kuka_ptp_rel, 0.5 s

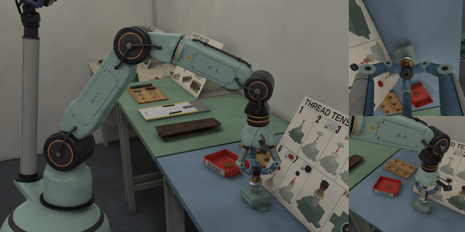R joints 52 23 84 9 67 -167, 327 -411 96, -1 0 -100, -38 93 1, 24, tips 0 -21 133, 17 10 133, -17 10 133. Torso joints 155. Base. Camera -444 -1064 661, 56 74 -36, 79 -62 -5

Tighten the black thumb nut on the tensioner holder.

PTP_REL {A1 0.02, A2 -0.01, A3 0.11, A4 0.10, A5 -0.06, A6 10.39}
GRIP(6.9)
SET_thumb({thumb_x 0.0, thumb_y 5.9, thumb_z -2.6})
SET_index({index_x -6.4, index_y -3.5, index_z -5.1})
SET_middle({middle_x 5.8, middle_y -3.8, middle_z -4.9})
